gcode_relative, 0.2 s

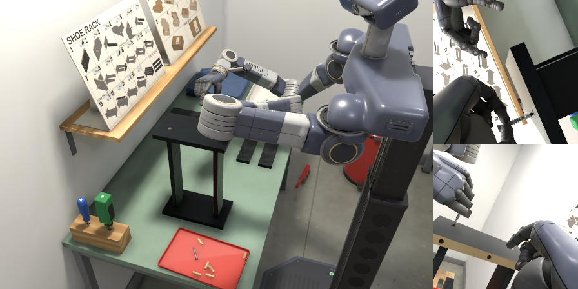R 510 -54 385, -5 71 -71, 24 70 68, 55, tips 15 -1 124, 15 94 125, 6 44 74, -10 41 66, -21 39 60. L 437 105 415, 68 66 -34, -70 72 0, 0, tips 18 -37 106, 19 -53 108, 7 -45 62, -10 -44 56, -22 -41 51. Base. Camera 153 1005 1093, 23 -75 -62, -96 -30 0

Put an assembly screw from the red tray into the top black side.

T1 G91 G1 X0.0 Y0.0 Z0.0 A0.0 B0.0 C0.0 S55.1
T2 G91 G1 X-0.7 Y-0.5 Z-2.2 A0.0 B0.0 C0.0 S0.3
